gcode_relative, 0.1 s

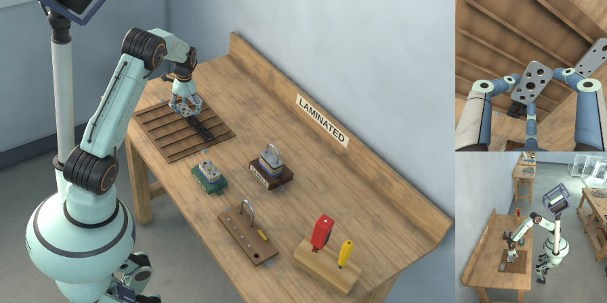R 360 416 63, 0 1 -100, 97 24 0, 68, tips 0 -29 147, 42 25 147, -41 25 147. Base. Camera -16 -995 1317, 26 65 -71, 94 -33 5

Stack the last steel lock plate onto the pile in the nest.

G91 G1 X0.8 Y-23.6 Z1.9 A0.0 B0.0 C0.0 S52.6
